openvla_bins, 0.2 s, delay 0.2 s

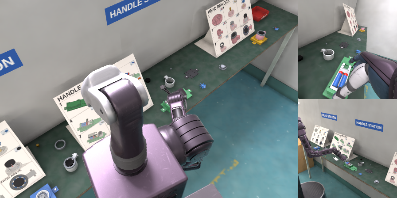R 125 -11 1231, -32 26 91, 76 -51 41, 60, tips 12 -10 103, 13 88 104, 5 37 62, -8 34 55, -18 33 50. Base. Camera 1025, 0 -63 -78

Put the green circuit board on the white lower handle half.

119 132 119 129 114 114 102 128 135 121 129 123 125 128 128 128 128 128 128 128 128 128 128 128 128
